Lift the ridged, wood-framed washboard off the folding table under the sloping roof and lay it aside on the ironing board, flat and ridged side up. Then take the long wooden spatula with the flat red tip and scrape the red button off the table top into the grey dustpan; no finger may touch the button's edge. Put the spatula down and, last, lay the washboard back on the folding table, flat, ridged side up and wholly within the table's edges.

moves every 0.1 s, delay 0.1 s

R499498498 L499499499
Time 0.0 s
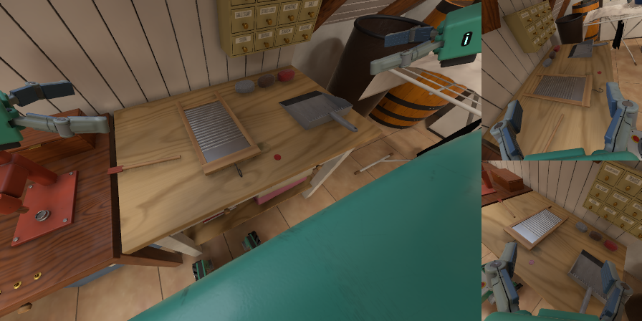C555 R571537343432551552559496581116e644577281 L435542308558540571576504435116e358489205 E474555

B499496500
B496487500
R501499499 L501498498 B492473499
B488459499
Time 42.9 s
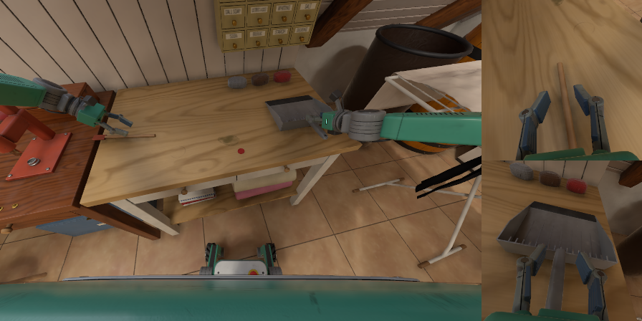C555 R573606376480554582597500524050e643540283 L387612366572570504506500400041e369526296 E500555

R501516498 L500515498
R500510499 L500509498
R500505499 L501505498
hold
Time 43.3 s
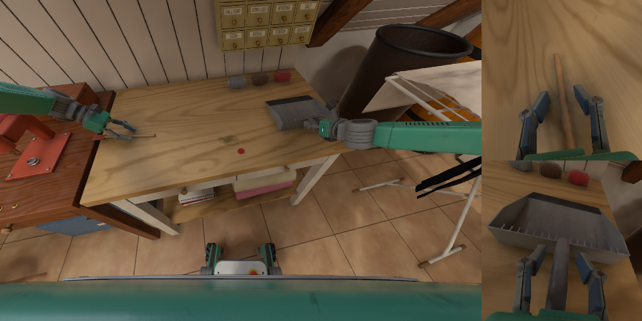C555 R573613376480554582597500524050e642544283 L387619365572569504506500400041e370532297 E500555

R501499499 L501499499
hold
R501498499500500500460 L500498499500500500460
R501498499500500500460
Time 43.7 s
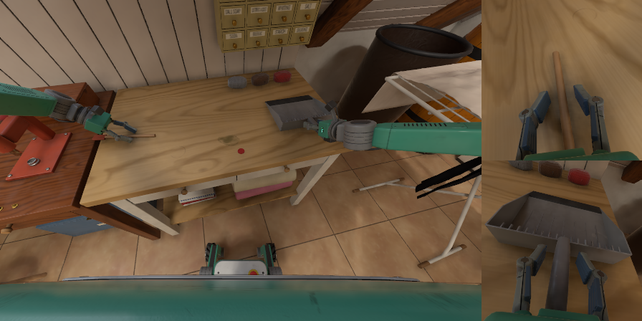C555 R573613376480554582597500524050e642544283 L387620365572569504506500400041e370532298 E500555

R500499499500500500460 L501498499
hold
R500499499
R501498499500500500460
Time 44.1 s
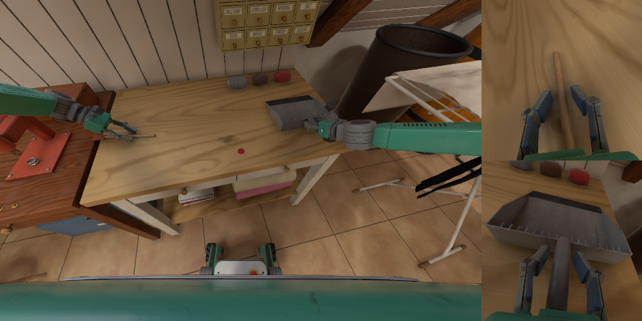C555 R573614375480554582597500524030e642544283 L387620366572569504506500400021e370532298 E500555

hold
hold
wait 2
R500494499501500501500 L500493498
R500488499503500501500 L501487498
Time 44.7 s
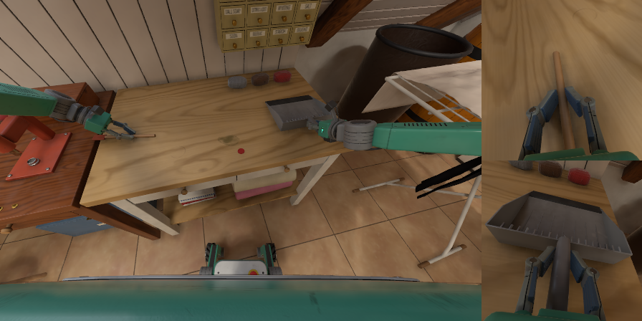C555 R573613375480554581597500524022e642544283 L387620365572569504506500400014e370532297 E500555

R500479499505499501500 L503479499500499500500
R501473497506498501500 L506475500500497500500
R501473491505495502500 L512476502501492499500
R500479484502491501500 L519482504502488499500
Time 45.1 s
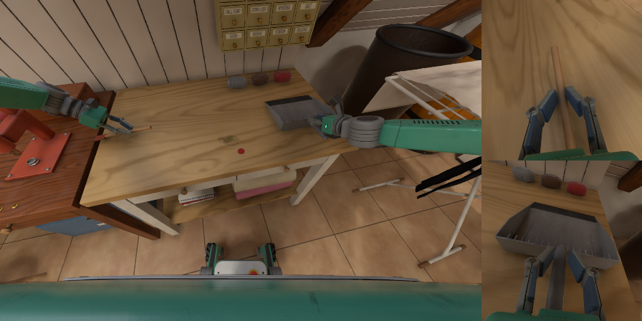C555 R573605375478549584597500526024e644542281 L388612366572569507509500400015e369526296 E500555

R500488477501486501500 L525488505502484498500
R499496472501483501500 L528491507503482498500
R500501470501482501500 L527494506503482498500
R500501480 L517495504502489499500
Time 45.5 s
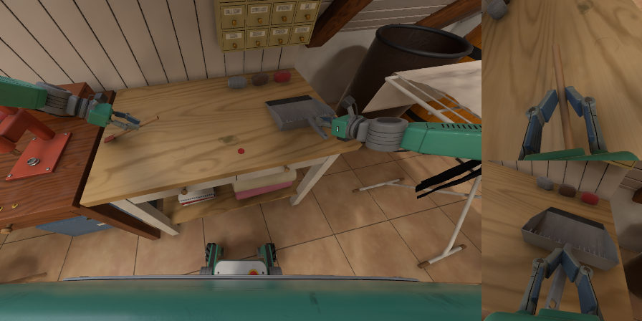C555 R573601365461547579590500544000e650540272 L398608369570567525531503405016e366517291 E500555

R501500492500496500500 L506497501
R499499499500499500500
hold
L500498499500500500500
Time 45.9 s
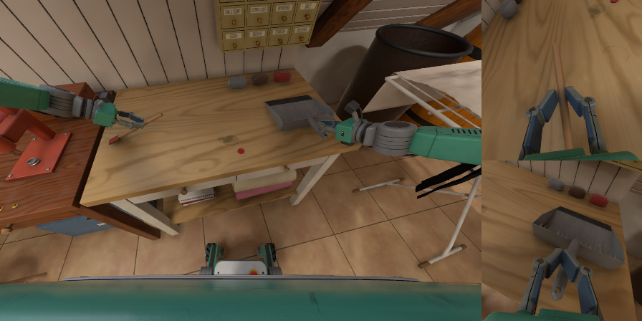C555 R573602362456547576586500550000e652539268 L401608370569566530538504407014e365515290 E500555

hold
hold
R500499501500501500500
R500499504499503500510
R500499509498506499509
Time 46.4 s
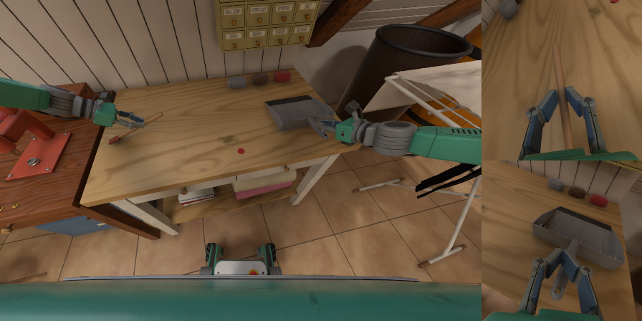C555 R573602362456547576587500550000e652540268 L401608370569566530538503407014e365515290 E500555

R501499514498508499521
R501499516498510498500
R501500517497511498536
R500500517497511499500
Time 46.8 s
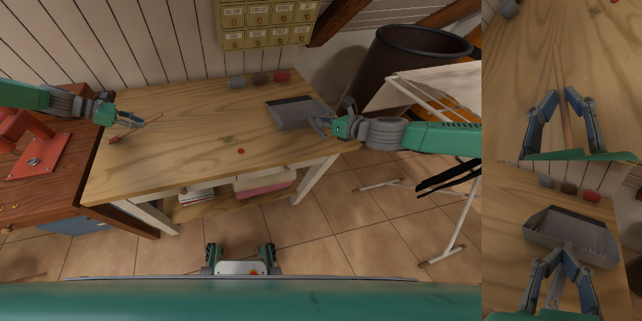C555 R573602368465550579591500541008e649538274 L401608370568566530538503407014e365515290 E500555

R501502517497510499538
R501507513498508499500
R501512508498506499500
R500517503
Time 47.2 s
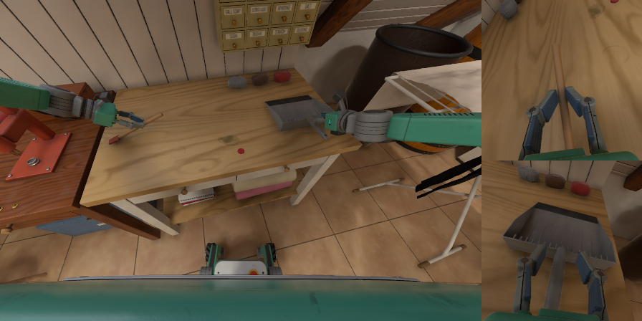C555 R573604375476554581596500528050e644538281 L401608370569566530538503407014e365515290 E500555

R501518501
R500516499
R500512498
R500506498
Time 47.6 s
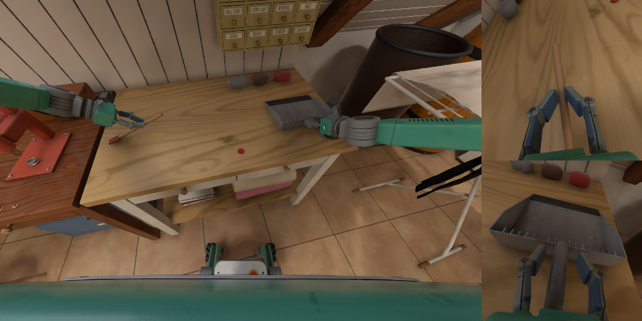C555 R573611376479555581597500525050e642542283 L401608370569566530538503407014e365515290 E500555

R501503499500501500500
hold
hold
R500499500501500500460
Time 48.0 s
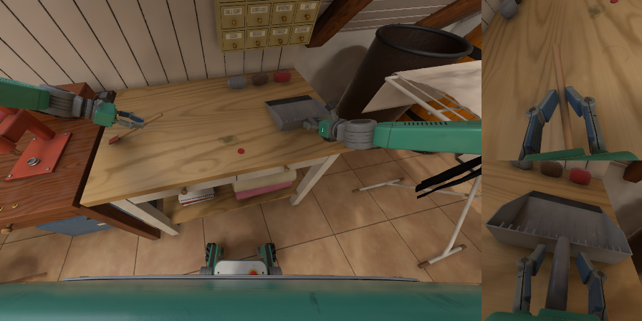C555 R573614376480555581597500524050e642543284 L401608370569566530538503407014e365515290 E500555

R500499499501500500460
R500499499500500500460
hold
R501498499500500500460
